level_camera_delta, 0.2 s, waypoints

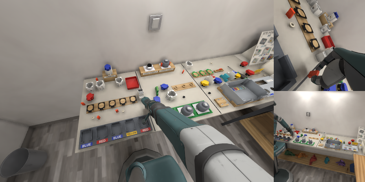R 76 589 280, 24 96 13, -49 0 87, 6, tips 15 31 124, 16 60 125, 7 44 68. Base. Head 76 55. Camera 633, 0 82 57, 100 0 0

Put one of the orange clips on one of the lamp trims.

R501453499500500500494t501506498i501495499m500500500
